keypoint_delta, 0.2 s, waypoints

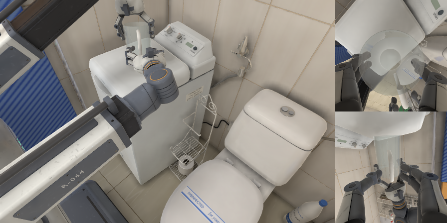R -81 389 593, -30 23 93, -95 -5 -29, 39, tips 0 -29 146, 12 28 147, -12 27 147. L -107 393 707, 11 98 14, 98 -9 -15, 89, tips 0 54 146, 12 -52 147, -12 -52 147. Camera 1418, 1 76 65, 100 -1 0

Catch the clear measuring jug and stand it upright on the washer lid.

R513489473504500501496499498t500500500i500499500m500500500 L498501502484502510513498505t500483500i500514500m500513500
